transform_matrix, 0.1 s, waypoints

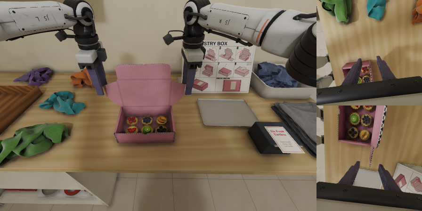R 610 -116 185, 1 -4 -100, 100 3 1, 64. L 600 239 184, 0 4 -100, 100 5 0, 50. Base. Camera 152 1 505, 73 1 -69, 1 -100 0
right matrix: -0.029 1.000 0.006 0.610 0.999 0.030 -0.038 -0.116 -0.038 0.005 -0.999 0.185; gripper: 0.064
left matrix: -0.049 0.999 0.003 0.600 0.998 0.049 0.041 0.239 0.041 0.005 -0.999 0.184; gripper: 0.050
base: 0.000 0.000 0.000

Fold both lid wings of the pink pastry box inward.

right matrix: -0.023 1.000 0.012 0.611 0.999 0.023 -0.039 -0.099 -0.039 0.011 -0.999 0.185; gripper: 0.050
left matrix: 0.014 1.000 0.002 0.601 0.999 -0.014 0.034 0.220 0.034 0.002 -0.999 0.184; gripper: 0.053
